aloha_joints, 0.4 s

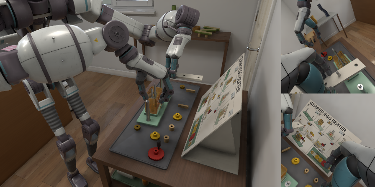R joints 100 32 -83 106 56 -67 47, 718 50 208, 0 -1 -100, 86 51 0, 38, tips 21 29 153, 34 87 155, 9 87 154. L joints 53 49 -19 106 85 -89 -38, 640 288 182, 0 0 -100, -31 95 0, 30, tips 22 -32 153, 33 -83 155, 9 -83 154. Torso joints 503. Base. Camera 1102 -402 605, -59 60 -54, 74 67 -6
[0.923, 0.856, -0.331, 1.856, 1.488, -1.546, -0.671, 0.25, 0.022, -0.032, 0.153, 0.033, -0.083, 0.155, 0.009, -0.083, 0.154, 1.749, 0.565, -1.451, 1.856, 0.985, -1.176, 0.817, 0.32, 0.021, 0.029, 0.153, 0.034, 0.087, 0.155, 0.009, 0.087, 0.154, 0.503, 0.000, 0.000, 0.000]

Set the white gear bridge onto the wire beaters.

[1.004, 0.807, -0.397, 1.788, 1.605, -1.688, -0.910, 0.13, 0.025, -0.055, 0.147, 0.033, -0.071, 0.152, 0.008, -0.072, 0.150, 1.749, 0.566, -1.451, 1.856, 0.985, -1.176, 0.817, 0.32, 0.021, 0.028, 0.153, 0.034, 0.087, 0.154, 0.010, 0.087, 0.154, 0.503, 0.000, 0.000, 0.000]
